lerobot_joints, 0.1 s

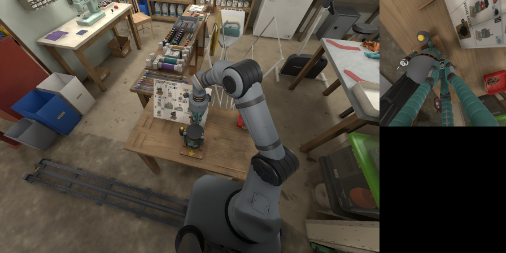R joints 15 -62 45 90 -14 53 106, 494 266 214, -1 0 -100, 96 29 -1, 14. Torso joints 913. Base. Head 15 57. Camera 7 187 914, 52 14 -84, 25 -97 0
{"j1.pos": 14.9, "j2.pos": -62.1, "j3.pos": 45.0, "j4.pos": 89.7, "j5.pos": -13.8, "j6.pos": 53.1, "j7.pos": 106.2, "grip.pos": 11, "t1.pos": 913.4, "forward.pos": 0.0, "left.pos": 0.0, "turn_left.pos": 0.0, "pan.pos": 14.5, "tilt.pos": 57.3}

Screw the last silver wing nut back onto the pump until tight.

{"j1.pos": 14.4, "j2.pos": -61.3, "j3.pos": 44.6, "j4.pos": 90.3, "j5.pos": -14.1, "j6.pos": 53.2, "j7.pos": 135.7, "grip.pos": 1, "t1.pos": 913.4, "forward.pos": 0.0, "left.pos": 0.1, "turn_left.pos": 0.0, "pan.pos": 14.5, "tilt.pos": 57.3}
